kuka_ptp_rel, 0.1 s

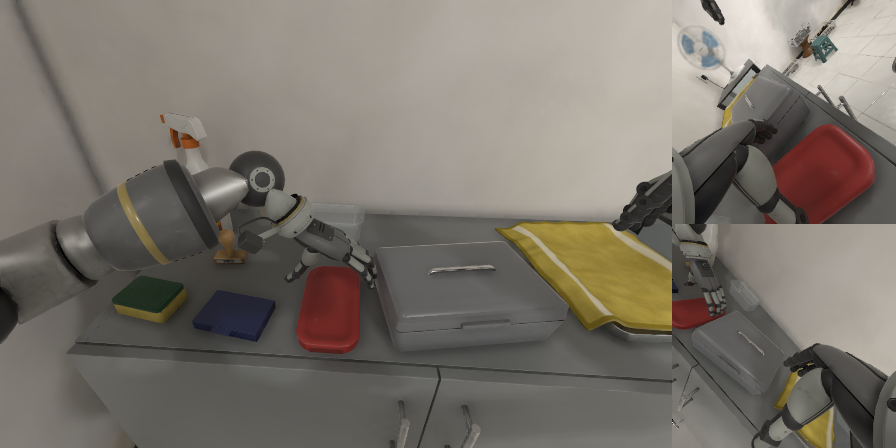R joints 99 69 -22 132 -97 103 -137, 567 -271 242, 0 0 -100, 99 15 0, 81, tips 12 -10 103, 18 88 105, 3 89 105, -11 90 103, -24 86 87. L joints 110 36 -70 93 97 -69 -39, 698 40 62, 6 0 -100, 0 100 0, 81, tips 13 27 93, 18 -104 95, 3 -104 96, -11 -104 93, -24 -99 76. Torso joints 108. Camera 346 6 393, 85 6 -53, 7 -100 0

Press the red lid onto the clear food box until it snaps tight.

R: PTP_REL {A1 -0.19, A2 0.08, A3 -0.01, A4 0.05, A5 -0.03, A6 -0.12, A7 0.00}
L: PTP_REL {A1 -1.07, A2 0.11, A3 -0.33, A4 -0.09, A5 -0.51, A6 1.08, A7 -0.69}
L: SET_thumb({thumb_x 0.0, thumb_y -1.0, thumb_z 0.5})
